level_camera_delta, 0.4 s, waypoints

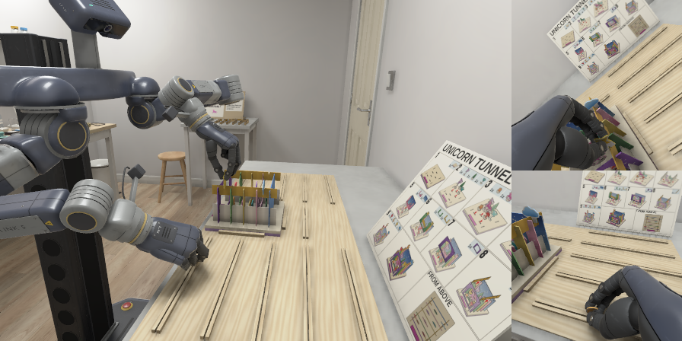R -128 359 566, 14 82 56, 98 -5 -18, 0, tips 15 39 124, 24 52 125, 6 52 125, -10 43 56, -22 42 51. L -77 240 747, 7 100 0, -98 7 20, 0, tips 14 -40 124, 24 -53 125, 7 -52 125, -10 -43 55, -22 -42 50. Base. Camera 1197, 0 29 96, 100 -1 0

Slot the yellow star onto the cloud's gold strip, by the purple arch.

R500500500t501510497i499495498m500495497r500499501l500500500 L500505501500500500501t499489496i500503499m499506497r500500500l500500500 B500500500
